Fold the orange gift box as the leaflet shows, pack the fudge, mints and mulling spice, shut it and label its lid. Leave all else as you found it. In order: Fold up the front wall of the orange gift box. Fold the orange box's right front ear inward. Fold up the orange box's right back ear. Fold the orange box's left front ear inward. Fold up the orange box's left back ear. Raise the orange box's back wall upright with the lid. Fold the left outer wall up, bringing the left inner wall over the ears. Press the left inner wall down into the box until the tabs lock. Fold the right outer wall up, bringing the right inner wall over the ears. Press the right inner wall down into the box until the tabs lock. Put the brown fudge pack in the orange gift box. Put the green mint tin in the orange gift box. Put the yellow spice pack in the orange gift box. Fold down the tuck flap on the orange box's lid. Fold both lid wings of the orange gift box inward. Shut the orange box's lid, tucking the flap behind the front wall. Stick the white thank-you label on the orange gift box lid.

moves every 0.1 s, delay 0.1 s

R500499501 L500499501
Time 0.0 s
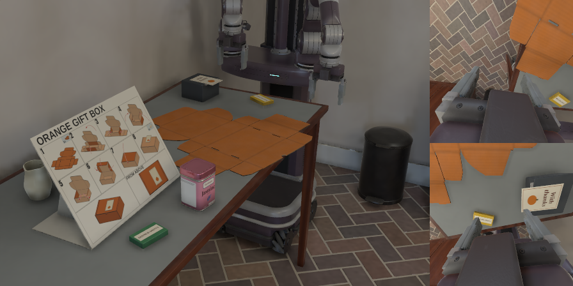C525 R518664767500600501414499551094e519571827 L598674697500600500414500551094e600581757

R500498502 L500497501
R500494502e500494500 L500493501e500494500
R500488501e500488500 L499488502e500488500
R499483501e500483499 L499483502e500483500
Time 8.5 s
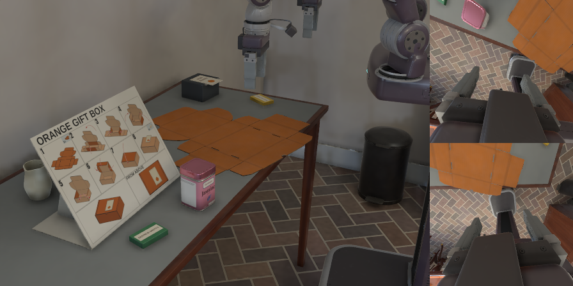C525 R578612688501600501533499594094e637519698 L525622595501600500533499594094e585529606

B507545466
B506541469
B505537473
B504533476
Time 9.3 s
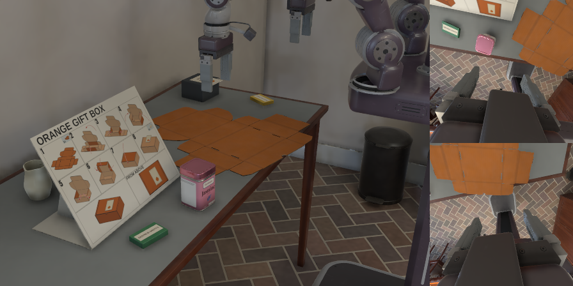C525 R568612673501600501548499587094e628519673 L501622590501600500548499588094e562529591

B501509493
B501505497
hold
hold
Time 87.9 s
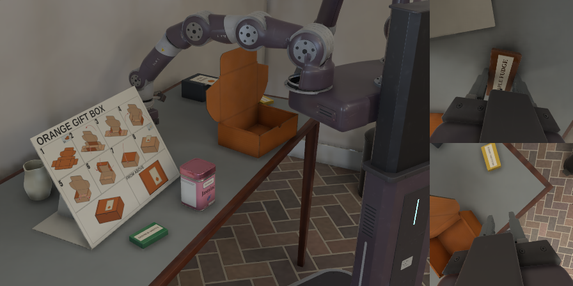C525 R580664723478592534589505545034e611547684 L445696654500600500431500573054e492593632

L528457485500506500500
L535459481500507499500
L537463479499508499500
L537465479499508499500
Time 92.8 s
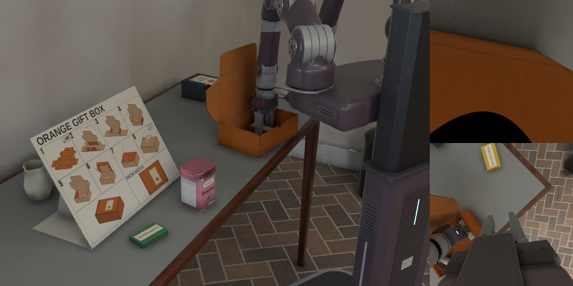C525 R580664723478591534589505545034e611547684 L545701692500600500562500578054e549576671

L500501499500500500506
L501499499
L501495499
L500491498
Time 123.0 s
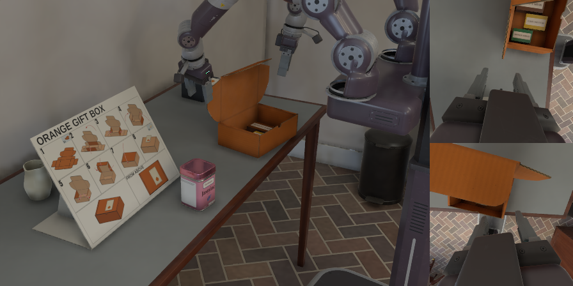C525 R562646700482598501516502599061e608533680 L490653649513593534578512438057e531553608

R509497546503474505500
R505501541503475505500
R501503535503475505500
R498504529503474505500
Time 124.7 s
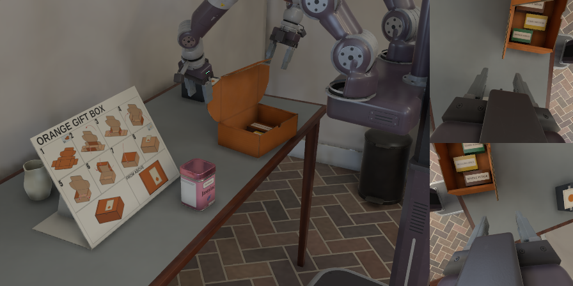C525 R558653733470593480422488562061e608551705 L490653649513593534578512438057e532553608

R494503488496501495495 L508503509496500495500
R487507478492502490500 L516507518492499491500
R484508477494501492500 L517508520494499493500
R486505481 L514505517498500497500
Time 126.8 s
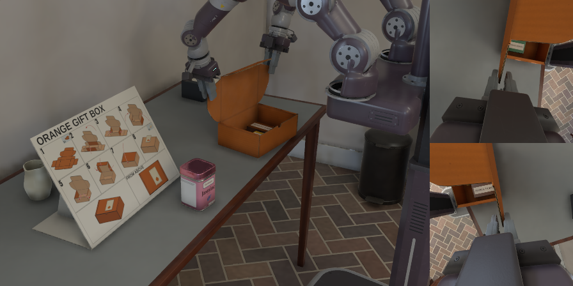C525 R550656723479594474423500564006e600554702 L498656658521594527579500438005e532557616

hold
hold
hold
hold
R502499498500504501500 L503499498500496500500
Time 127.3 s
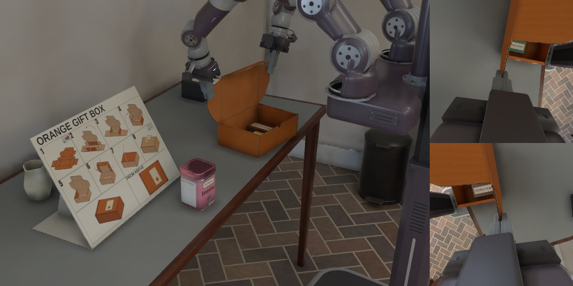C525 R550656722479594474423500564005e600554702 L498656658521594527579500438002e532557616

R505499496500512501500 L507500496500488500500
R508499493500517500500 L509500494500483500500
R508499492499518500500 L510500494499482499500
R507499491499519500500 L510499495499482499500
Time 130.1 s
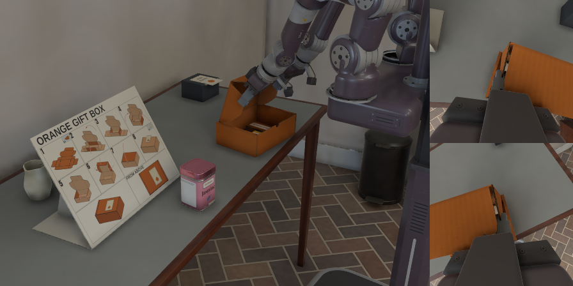C525 R555662698456579542571503570002e612553667 L523662659450579534553497585002e574557607

R495514502511499513500e494513498 L497515505510500514500e489516524
R494516503511499513500 L497516506510500514500
R493516503512499514500 L495517506510501514500
R493515502512499513500 L495516506509501514500
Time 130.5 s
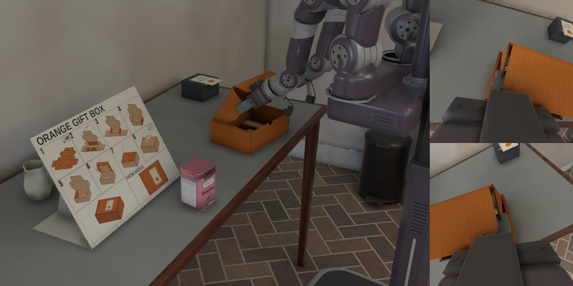C525 R553668699442562553571506570002e608564665 L521668660435561546554494584002e571565613

R497511503511494506500e480525503 L495511501503506512500e486523519
R502504505510488498500 L495505497495511509500
R503500503507490496500e499500508 L496501497493509506500e486500504
L500500498496504503500
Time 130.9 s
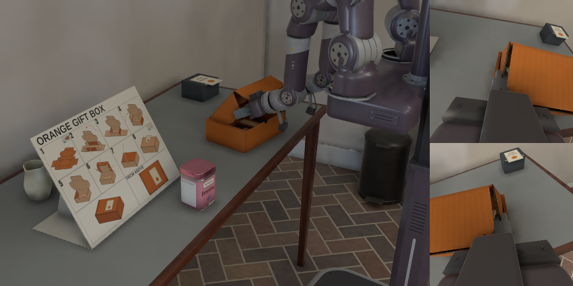C525 R553672702433550555563499578002e603575667 L519672660432549555563500578002e565575619

R499499499501498499500
R499499499
L500500501498501501518
hold
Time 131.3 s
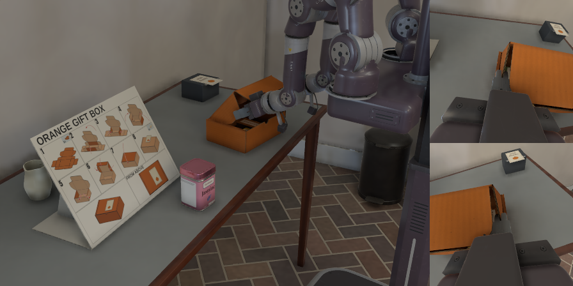C525 R553672702433550555562499578002e603575668 L519672660433550555564501577007e564574620

hold
hold
L501499498500500500500
L510502491
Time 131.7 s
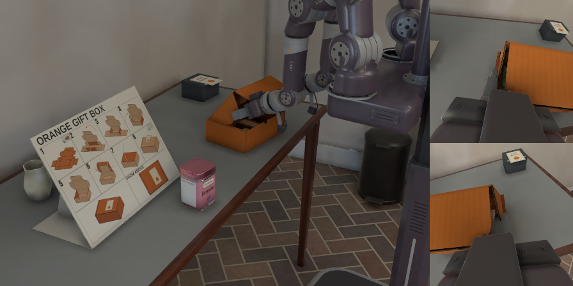C525 R553672702433550554562498579002e603574668 L519672660433550555564502577020e564574620

L520505483
L510496475498501497500
L492484471497503493500
L482469481495506492500
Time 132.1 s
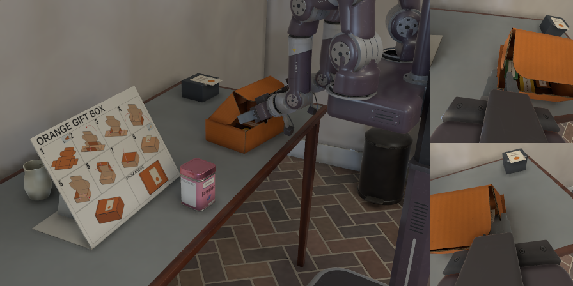C525 R553672702433550554561498579002e603574668 L523671652435553554565501576020e565573618

L483459495494508493500
L486454507493509493500
L489454515492510493500
L493464527491510493500
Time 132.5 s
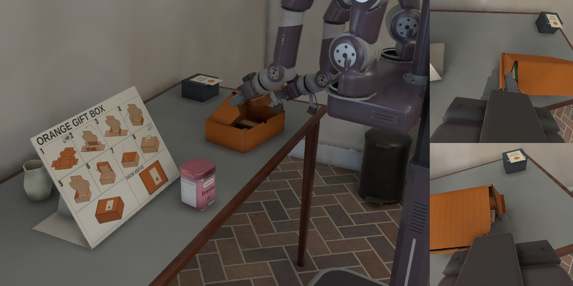C525 R553672701433550554561498579002e603574668 L516655652448564557574499568020e563554606

L499478539490510493500
L504489548490510493500
L508497550490510493500
L512504550492508495500
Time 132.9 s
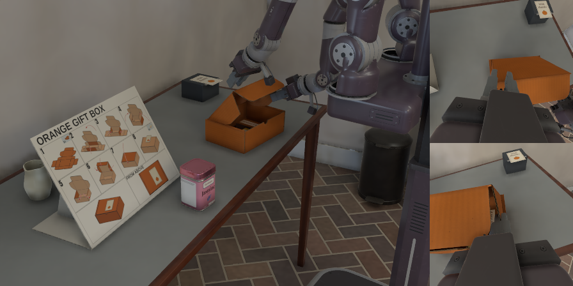C525 R553672701433550554562498579002e603574668 L516647669464577553583500556020e564544609

L514511549494505496500
L512519543496503497500
Re493500501 L507526535497502498500
L501527523498501498500
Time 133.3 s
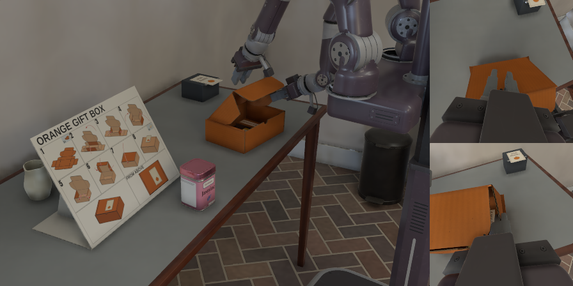C525 R553672701433550554561498579002e603574667 L521654688472584547586500550020e561548624

L496525512
L496516505
hold
L500500499500500500500
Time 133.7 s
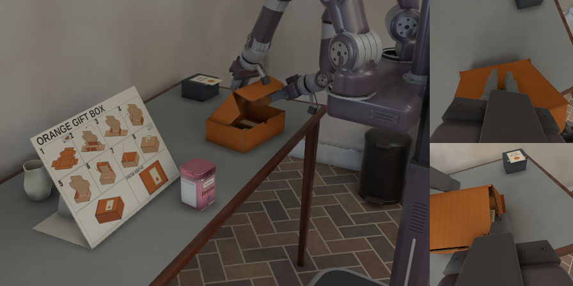C525 R553672702433550554561498579002e601574668 L520663694474585546587500550020e558557632

hold
hold
hold
L501499499
R501499499500500501518
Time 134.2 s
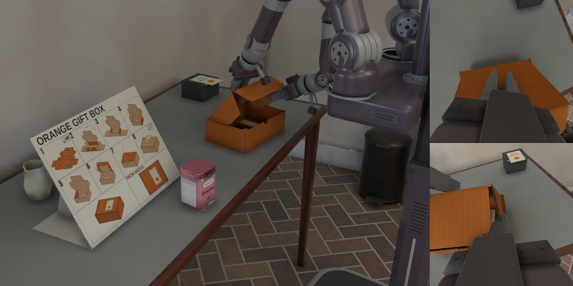C525 R553672702433550554561498579002e601574668 L520663693474585546587500550020e558557632

hold
hold
hold
R505501496
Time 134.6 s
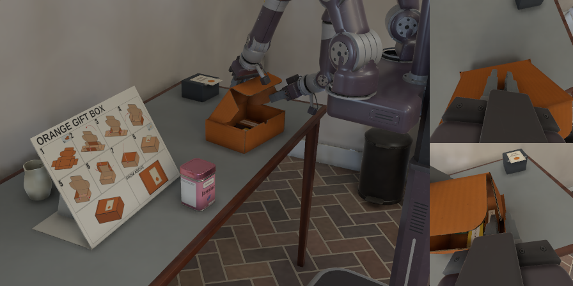C525 R553672701432550554561498579020e601574668 L520662694474585546587500550020e558556632

R516504487
R522504481500498498500
R518500480498493495500
R512497483496490492500
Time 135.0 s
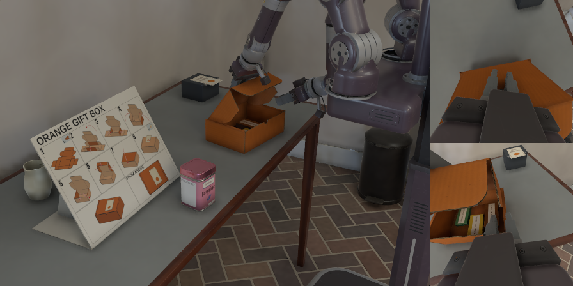C525 R559673696432552552560497580020e602575665 L520663693474585546587500550020e558557632

R510495484495488490500
R510495483495487490500
R510495482496486490500
R510494483496486490500
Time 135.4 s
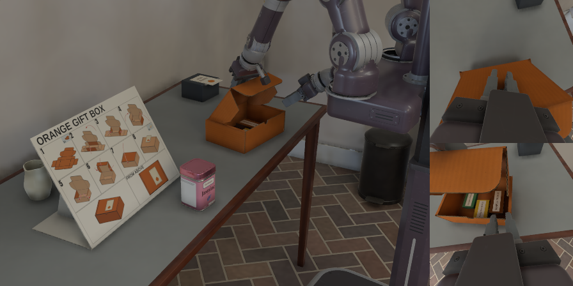C525 R564671689432564536544496590020e606566666 L520663693474585546587500550020e558557632

R511494483495487490500
R512494482495487490500
R511494482495486490500
R509490483495487490500 L501501499
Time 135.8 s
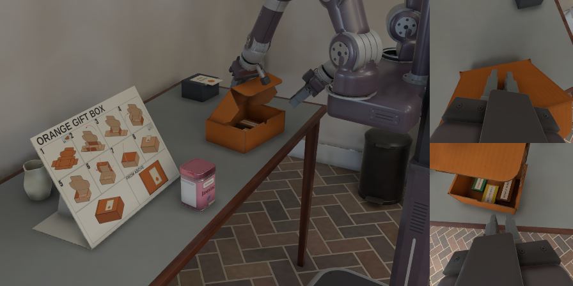C525 R569669681438577517523498597020e611556669 L520663693474585546587500550020e558557632

R505483482496491492500 L502506498501500501500
R499478482498494495500 L504510497502500502500
R495476485 L506510495504500502500
R490479492 L506509495504501502500
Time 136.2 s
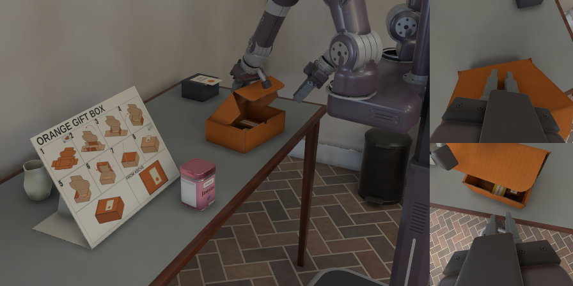C525 R569661674443582508514499599020e616546666 L521666693472583549587500550020e560562629

R481488504 L504507496503500502500
R477500511 L502505497
R485516509 L501504498
R492526506
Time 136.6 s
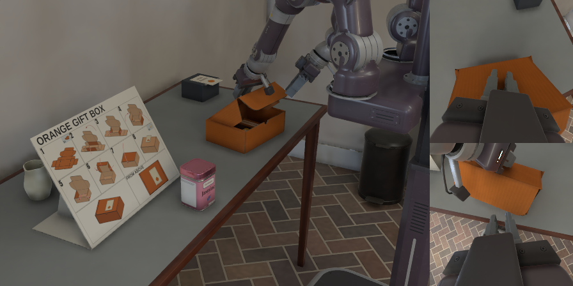C525 R561661677443582508513500599020e613547668 L522668692471581551586500550020e562565626

R492526507 L501501499
R489521510
R487514512500500500500
R486509512
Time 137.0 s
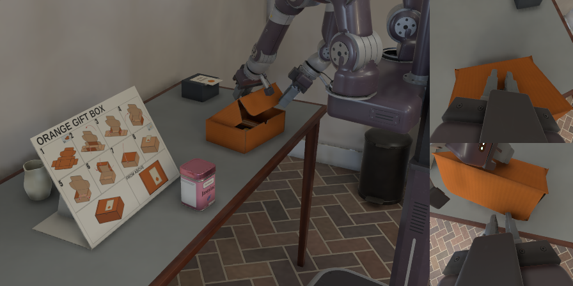C525 R558670680443582508513500599020e606554670 L522668692471581551587500550020e562565626

R487504511
R490500508
R495498504
hold
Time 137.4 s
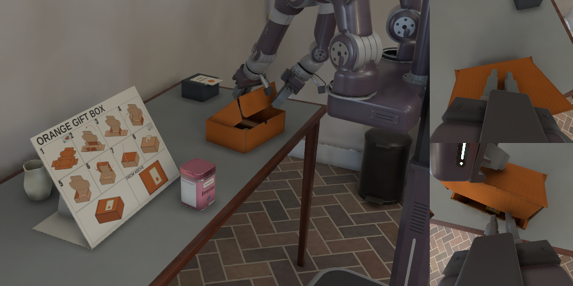C525 R553672684444582507513500599020e603557674 L522668692471581551586500550020e562565626

hold
R501505501 L502504498
R501511502 L503508497
R504514499 L504510497
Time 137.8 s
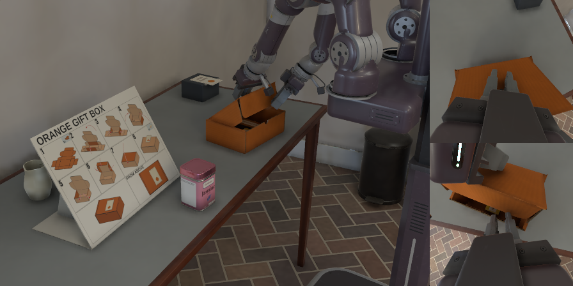C525 R553673684443582507513500599019e602558674 L522668692470581551586500550020e562566626

R506511496 L504511497
R508508494 L504511496
R510503494 L505511495
R520493494 L504512495499501500500
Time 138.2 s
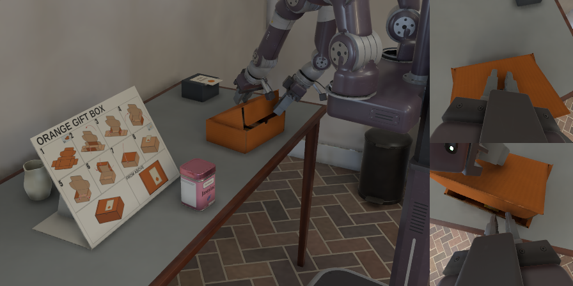C525 R555678683443582507513500599020e601562674 L523672691470580551586500550020e563569626

R530484496 L504513496
R534476507 L503513498
R530474516 L503513498
R519482514 L502512498
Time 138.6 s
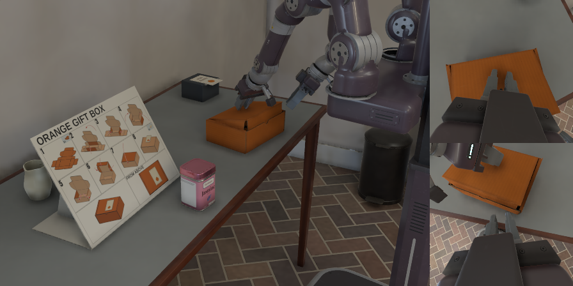C525 R567670684443582508513500599020e607556675 L524677690471581551587500550020e562572627

L500510499
L500507499
L500504499
hold
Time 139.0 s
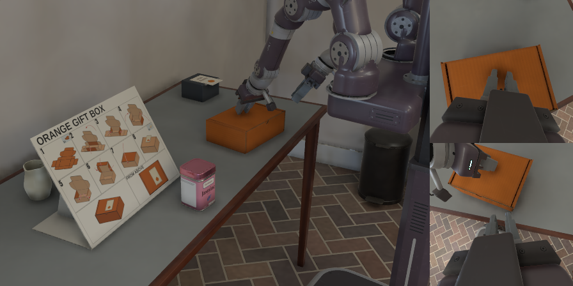C525 R570668686443582507513500599020e612552677 L525680690471581551587500550020e562575628

L500500499
L500495499
L501487498
R501499499 L505473496
L509465493
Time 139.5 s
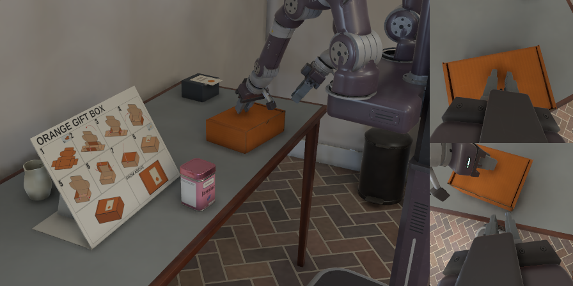C525 R570668686443582507513500599020e612552677 L525678690471581551587500550020e562573627

L507474495
L503490498
hold
hold
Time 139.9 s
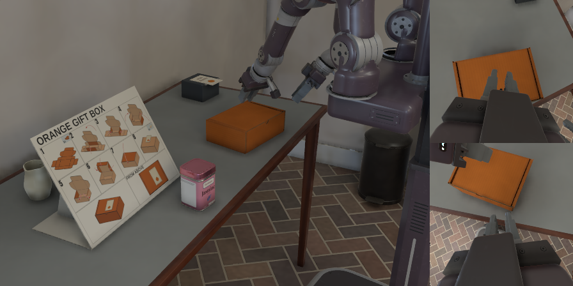C525 R570668686443582508513500599020e612552677 L527669688471581551587500550020e565565623

hold
hold
R495499508505499500508 L490497493501504501500
R488499519511497500500 L478497487502508501500
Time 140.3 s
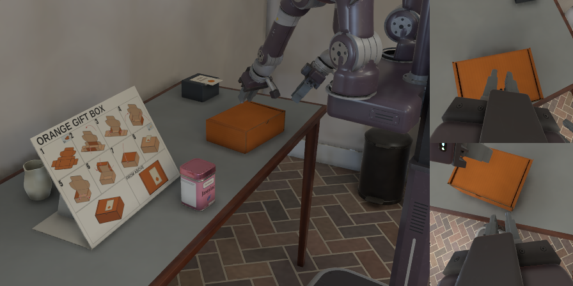C525 R570668686443582507513500599020e612552677 L527669688471581551587500550020e565565623

R481499530516496500500 L468497481502512500500
R477499538520496500500 L460497477502516500500
R475498541522496500500 L457496474503518501500
R475497541523496501500 L457496473503518501500
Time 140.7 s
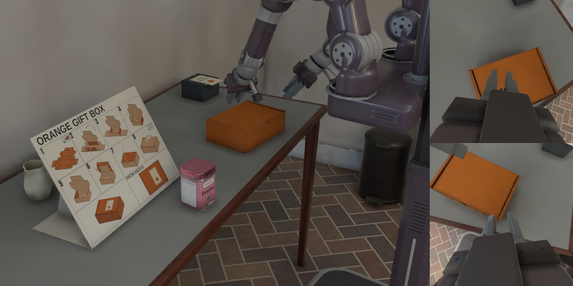C525 R562668698442579521508479598028e610555678 L514668681480579557594499534020e550561623

R475497541523495501500 L458495473503517501500
R476497542523495500500 L458495474502517502500
R476496542523496500500 L459495475502517502500
R476496541523496501500 L462496476502516501500
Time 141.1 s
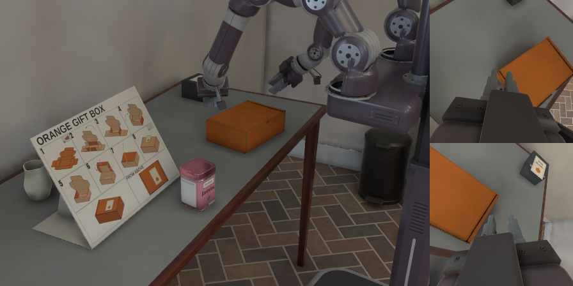C525 R551667716439568541501449586028e605562682 L496666670495576565600499509020e532563615

R475496540523496501500 L470497480502512501500
R475496541523496501500 L479497485501509501500
R476495541523495501500 L490498493
R476495541523495501500 L498499498
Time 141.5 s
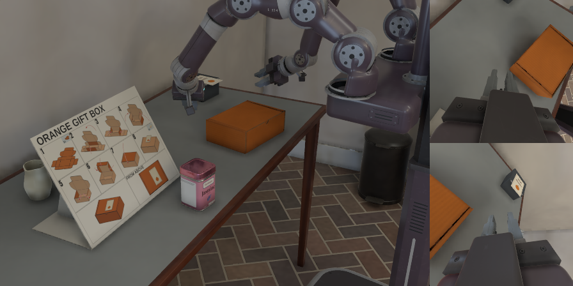C525 R539666736435550558495422562028e598575689 L481665661508574566599500489020e521570607

R476495540523496501500
R476495539523496501500
R477495537522495501500
R478496534520495500500
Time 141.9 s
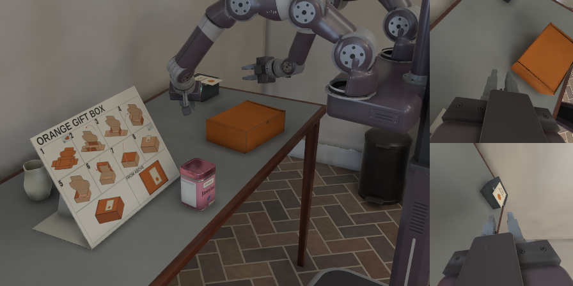C525 R529665751431531565493407537028e595585694 L481665661507574566599500489020e521570607

R483496527516497500500
R489497519512498501500
R495497510507499501500
hold
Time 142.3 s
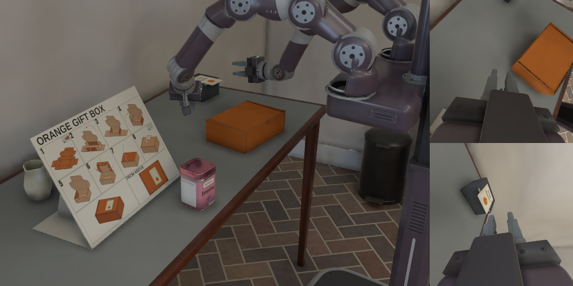C525 R521664763428515567491401513028e593597700 L481665661507574566599500489020e521569607

hold
hold
hold
B499493505
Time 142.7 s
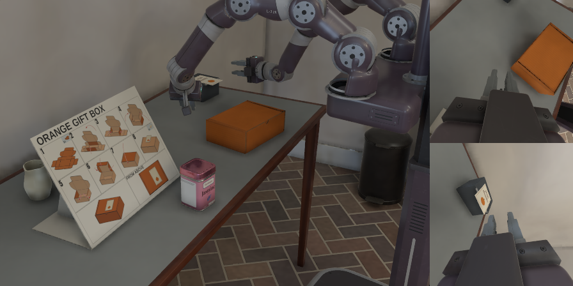C525 R521664763427514567492401511028e593598700 L481665661507574566599500489020e521569607

B496481514
L503498501 B494468524
B492457532
B490447539
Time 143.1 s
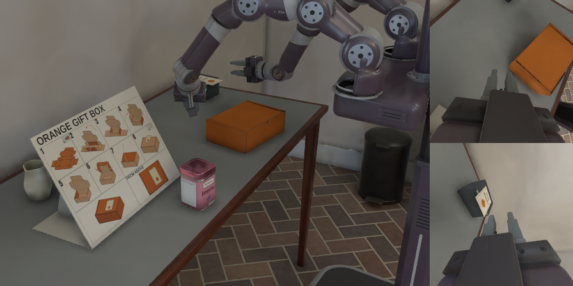C525 R520664764424514564491401510028e595598704 L486665660504574567600500494020e527569608

B489441544
B489438547
B490438547
B490440544
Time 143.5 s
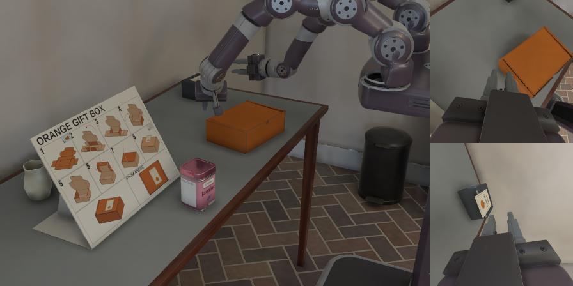C525 R519664767416514553490401509028e601598716 L499665659495574567600500507020e546569613

B491447539
B492456533
B494467525
B496481515
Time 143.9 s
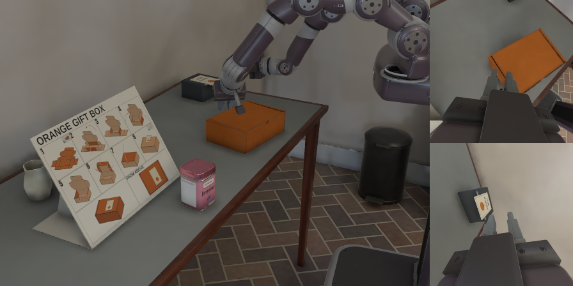C525 R518664770411514543489401508028e605598729 L510665661488575566598500518020e563570619

hold
hold
hold
hold
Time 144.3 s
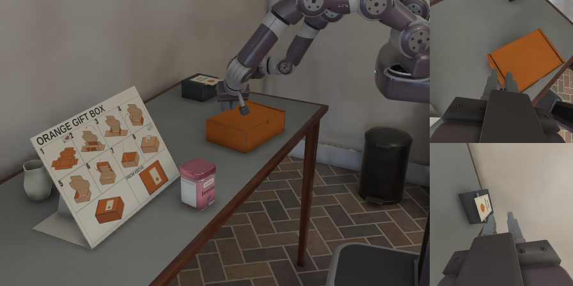C525 R517664769410514542488401508028e606598732 L511665660487574566598500520020e566570621

hold
hold
hold
hold
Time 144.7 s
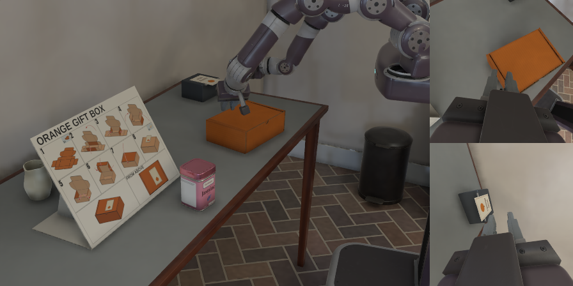C525 R518664770410514542489401508028e606598732 L512665660487574565598500520020e566569621

R500509501
R500521503500499500500
R498531504
R495535504
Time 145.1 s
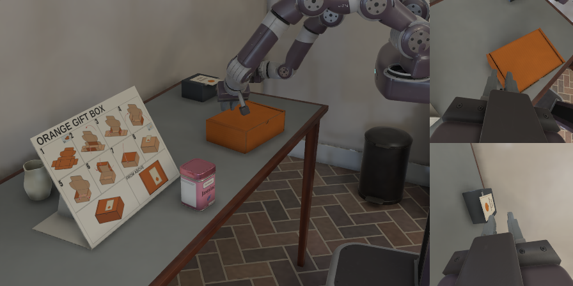C525 R517670771410514541488401508028e606603732 L512665660487574566598500520020e566569621

R491531505
R487521507
R483512508
R481505509
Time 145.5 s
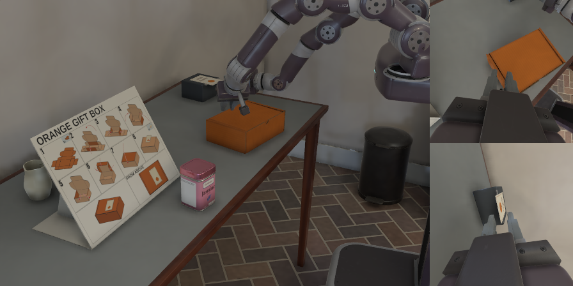C525 R512682773410514541489401508028e605618733 L512665660487574565598500520020e566569621

R483501509
R486500507
R491499504
R495498502
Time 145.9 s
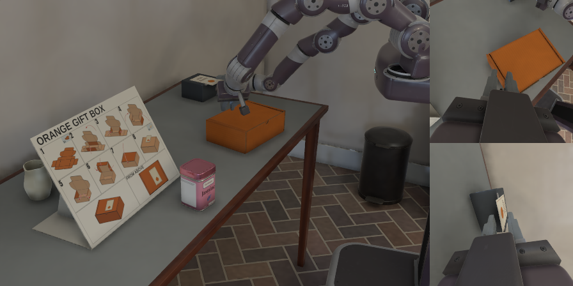C525 R504683777410514541488401508028e604628734 L512665660487574565598500520020e566569621

hold
R501498501
hold
hold
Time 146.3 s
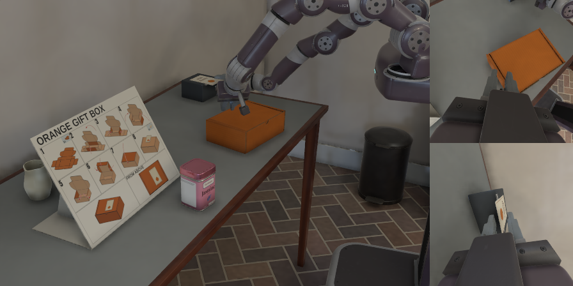C525 R504683777410514541488401508028e604628734 L512665660487574566598500520020e566569621

R501498500500500500472
hold
hold
hold
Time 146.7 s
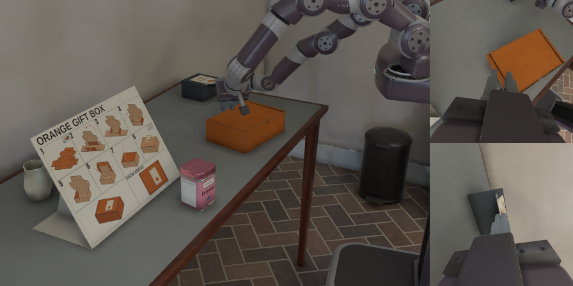C525 R503683777410514541488401508000e604628734 L512665660487574566598500520020e566569621

hold
hold
R501498500
R500491501498500497500
R498482502496500495500
